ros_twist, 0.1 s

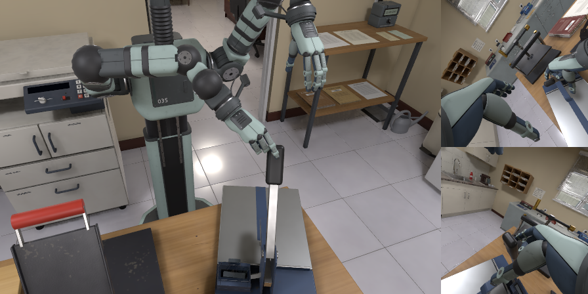R 566 133 342, 9 48 -87, 97 15 18, 52, tips 12 -7 104, 13 78 106, 5 36 63, -9 33 55. L 517 224 487, 0 0 -100, -100 0 0, 81, tips 13 10 103, 18 -89 104, 3 -89 105, -11 -90 102. Camera 1079 -165 812, -73 26 -63, 33 94 1

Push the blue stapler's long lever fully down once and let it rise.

right_twist: {linear: {x: 0.012, y: -0.101, z: 0.060}, angular: {x: 0.00, y: 0.00, z: 0.00}}
right_gripper: {position: 0.051}
right_thumb: {thumb_x: 0.000, thumb_y: 0.000, thumb_z: 0.000}
right_index: {index_x: 0.000, index_y: 0.000, index_z: 0.000}
right_middle: {middle_x: 0.000, middle_y: 0.000, middle_z: 0.000}
right_ring: {ring_x: 0.000, ring_y: 0.000, ring_z: 0.000}
left_twist: {linear: {x: 0.000, y: 0.000, z: 0.000}, angular: {x: 0.00, y: 0.00, z: 0.00}}
left_gripper: {position: 0.081}
left_thumb: {thumb_x: 0.000, thumb_y: 0.000, thumb_z: 0.000}
left_index: {index_x: 0.000, index_y: 0.000, index_z: 0.000}
left_middle: {middle_x: 0.000, middle_y: 0.000, middle_z: 0.000}
left_ring: {ring_x: 0.000, ring_y: 0.000, ring_z: 0.000}
